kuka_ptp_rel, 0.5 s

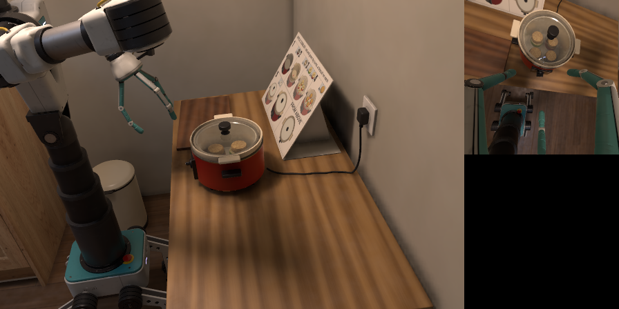R joints 108 30 -101 142 -102 95 43, 336 -102 223, 40 -16 -90, -37 -93 0, 126, tips 0 -69 200, 60 35 200, -60 35 200. Torso joints 397. Camera 456 -1147 807, 6 81 -58, 99 -13 -9

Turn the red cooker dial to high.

PTP_REL {A1 2.80, A2 1.94, A3 5.28, A4 -0.30, A5 5.58, A6 -0.59, A7 -3.95}
GRIP(126.8)
